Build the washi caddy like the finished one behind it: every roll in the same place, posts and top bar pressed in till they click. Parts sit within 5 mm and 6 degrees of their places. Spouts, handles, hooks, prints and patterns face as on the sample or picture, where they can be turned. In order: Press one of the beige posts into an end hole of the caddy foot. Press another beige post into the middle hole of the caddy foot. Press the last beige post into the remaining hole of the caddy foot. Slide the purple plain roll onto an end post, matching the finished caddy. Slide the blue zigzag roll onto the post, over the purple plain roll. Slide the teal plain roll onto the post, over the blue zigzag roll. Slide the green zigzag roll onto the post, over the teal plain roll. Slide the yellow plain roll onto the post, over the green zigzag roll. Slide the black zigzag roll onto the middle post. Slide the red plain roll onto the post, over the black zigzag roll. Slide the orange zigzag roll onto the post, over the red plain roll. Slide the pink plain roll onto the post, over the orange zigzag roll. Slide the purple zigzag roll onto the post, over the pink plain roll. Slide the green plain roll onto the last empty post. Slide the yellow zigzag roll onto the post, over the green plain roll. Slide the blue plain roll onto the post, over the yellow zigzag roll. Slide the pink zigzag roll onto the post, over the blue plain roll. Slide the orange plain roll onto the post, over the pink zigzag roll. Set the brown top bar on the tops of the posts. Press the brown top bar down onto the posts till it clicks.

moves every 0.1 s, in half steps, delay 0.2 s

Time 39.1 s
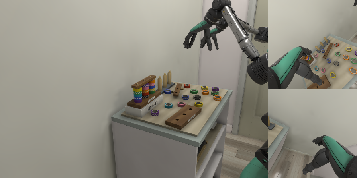C522 R626573634500600500433500575096t515488623i521606624m504606625r487607622l472604602e718557638 L577550526500600501567501426096t515512623i521394624m504394625r487393622l472396602e618560452

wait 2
Ri501500500r500489501l500498501
Ri502500500m501500500r500458494l502476507
Rm502500500r502436467l506446496
Rm502500500r503449447l507439468
Ri501500500r502476456l504462454
Rl502488463
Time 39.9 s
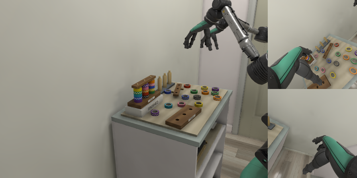C522 R626573634500600500433500575096t515488623i523605624m505606625r488563614l474578609e718557638 L577550526500600501567501426096t515512623i521394624m504394625r487393622l472396602e618560452

Rl500500483
Rr500501495l501500494
R500492498r500500498 L502492498
R502476498r500500498e494504489 L502478498e500484500
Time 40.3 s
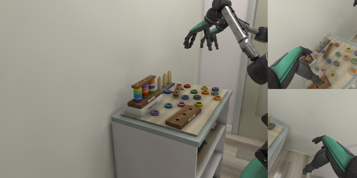C522 R626573634500600500433500575096t515488623i524605624m506606625r490539570l479539562e718557638 L577550526500600501567501426096t515512623i521394624m504394625r487393622l472396602e618560452

R502460498r500500498e492498480 L503462496502500502500e503466496
R503448496502500502500r500500498e491486474 L505446497e505452497
R505446497e491478474 L505444497e502444498
R500452498e494472476 L500450500e505444495
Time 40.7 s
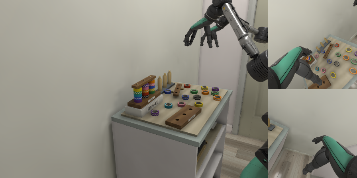C522 R626567634500600500433500574096t515488623i524605624m506606625r490540567l479539559e717556636 L577546526499600501567501426096t515512623i521394624m504394625r487393622l472396602e618556452

R500460502e496472479 L498462502e505450493
R500466502e498472479 L498466502e505454493
R500464502e498470479 L500460502e505450493
R500460500e494472476 L502458502500500500500e505446493
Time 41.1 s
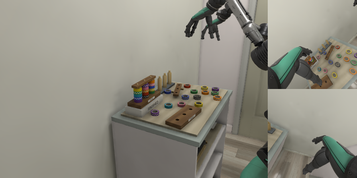C522 R626557633499600501433499574096t515488623i524605624m506606625r490540566l479539559e716551631 L578535525499600501567502426096t515512623i521394624m504394625r487393622l472396602e620545451

R500466500498500498500e493476474 L500462500e505450495
R498480502e494484476 L498476502e505464495
Re496504481 L497492504500500498500e502484498
hold
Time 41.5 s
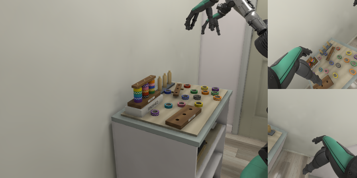C522 R626548634500600500433500574096t515488623i524605624m506606625r490540566l479539559e715545626 L577526526499600501567501426096t515512623i521394624m504394625r487393622l472396602e621533449

L498500500500500500500
L500498500
hold
hold
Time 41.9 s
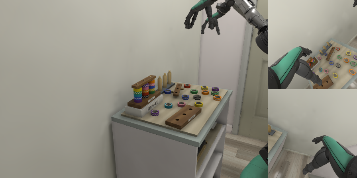C522 R626548634500600500433500574096t515488623i524605624m506606625r490540566l479539559e714545623 L577526526500600501567501426096t515512623i521394624m504394625r487393622l472396602e621532449

B500502501
B500506502
B499512502
R496500497 B499516503
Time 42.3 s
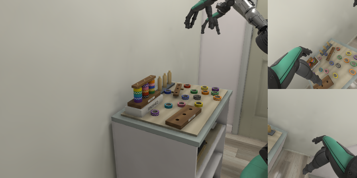C522 R626548634500600500433500574096t515488623i524605624m506606625r490540566l479539559e713545623 L577525526500600501567501426096t515512623i521394624m504394625r487393622l472396602e621532449

B499521505
B499525506
B499529507
B499532508
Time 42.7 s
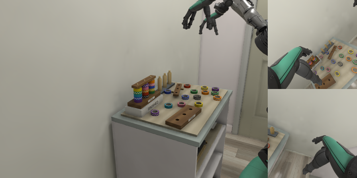C522 R620548628500600500432500574096t515488623i524605624m506606625r490540566l479539559e708545618 L572525520500600501568501427096t515512623i521394624m504394625r487393622l472396602e617531443

B499537509
B498540509
B498543510
B498546511
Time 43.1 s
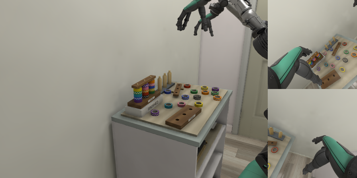C522 R608548616500600500431500572096t515488623i524605624m506606625r490540566l479539559e696545608 L563525507500600501570501428096t515512623i521394624m504394625r487393622l472396602e609532431

B498549512
B498551512
B498553512
R500498498 B498555513
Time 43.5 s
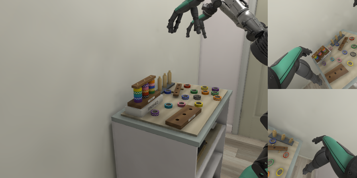C522 R591548598500600500428500570096t515488623i524605624m506606625r490540566l479539559e679545593 L549525487500600501572501430096t515512623i521394624m504394625r487393622l472396602e598531413

B497556513
B497557513
B497557513
B498557514
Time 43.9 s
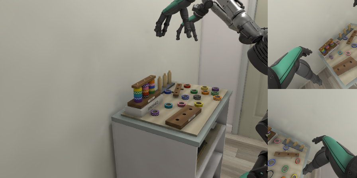C522 R571548576500600500426500567096t515488623i524605624m506606625r490540566l479539559e660545574 L534526463500600501574501433096t515512623i521394624m504394625r487393622l472396602e586531392

B498557514
B498556513
B497555512
B497553512
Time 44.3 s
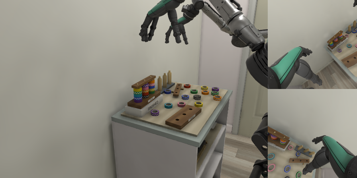C522 R552548552500600500423500564096t515488623i524605624m506606625r490540566l479539559e640545554 L519525438500600501577501436096t515512623i521394624m504394625r487393622l472396602e574531368

B498551512
B498549512
B498547511
B498544510
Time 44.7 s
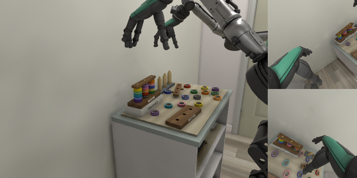C522 R535548528500600500421500561096t515488623i524605624m506606625r490540566l479539559e623545534 L506526413500600501579501439096t515512623i521394624m504394625r487393622l472396602e564531346

B498540510
B498537509
B499533508
B499530507
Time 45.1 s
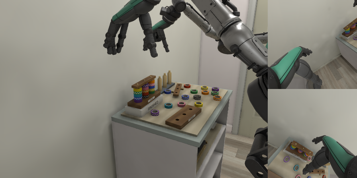C522 R521548509500600500419500558096t515488623i524605624m506606625r490540566l479539559e609545517 L496526393500600501581501442096t515512623i521394624m504394625r487393622l472396602e556532327

B499525506
B499521505
B500516504
B500512503
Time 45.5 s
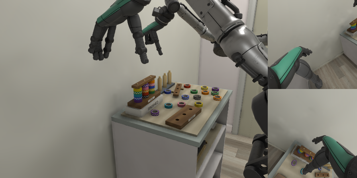C522 R512548495500600500418500557096t515488623i524605624m506606625r490540566l479539559e600545505 L490526378500600501583501444096t515512623i521394624m504394625r487393622l472396602e551532314

B500507502
hold
hold
R503500505i500498501
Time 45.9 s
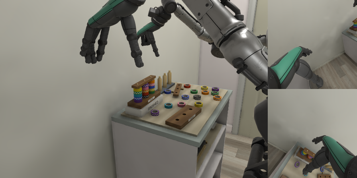C522 R508548489500600500417500556096t515488623i524605624m506606625r490540566l479539559e596545500 L487526372500600501583501444096t515512623i521394624m504394625r487393622l472396602e549532309

R506510520t500506501i500491501m500494500e513502517
R513522539t500511501i500486501m500488500e525510529
R519538567500502500500t500511501i500488500m500488500e537526538
R526548587502504502500t500513500i500490499m500488500e548536544
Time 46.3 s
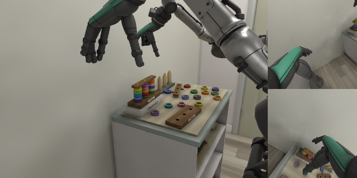C522 R509549491500600500417500556096t515489623i524602625m506605625r490540566l479539559e597545502 L487525373500600501583501444096t515512623i521394624m504394625r487393622l472396602e549531309

R530554598502504502500t500513500i500489500m500488500
R529554600502504502500t500513500i500488500m500488500
R530554598502504502500t500513500i500487500m500488500
R530554596502506502500t500511500i500488500m500488500
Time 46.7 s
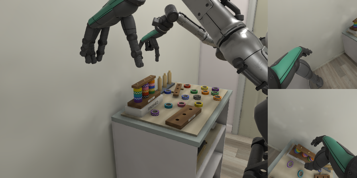C522 R514558508499600501418499558067t515505624i524586625m506589625r490540566l479539559e607552510 L487526373500600501583501444096t515512623i521394624m504394625r487393622l472396602e549532309

R530554596502506502500t500510500i500488500m500488500
R530554596502506502500t500509500i500488500m500488500
R530554598503506505500t500509500i500495500m500488500
R530554598503506505500t500510500i500495500m500495500
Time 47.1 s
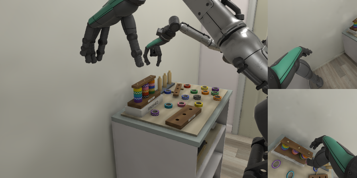C522 R520570529498600502420497560038t515519624i524570625m506574625r490540566l479539559e618558517 L487525373500600501583501444096t515512623i521394624m504394625r487393622l472396602e549532309

R530554596502506502500t500503500m500496500e540508516
R530554596502506502500t500504500e534504513
R528556595t500504499i500497499m500496499e527504509
R527552591502504502500t501516495i499492497m500491496r500501498l500501498
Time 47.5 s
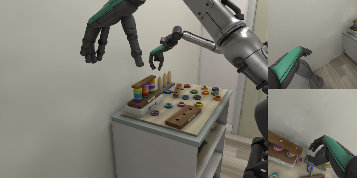C522 R527582550495600503423494564019t515529625i524563626m506564626r490540566l479539559e628561520 L487525373500600501583501444096t515512623i521394624m504394625r487393622l472396602e549532309

R522542574t500503499i500499499m500498499r500501500l500501500
R516530552t500497501i500503501m500502501l500500501
R509520526r500500501
R503514507
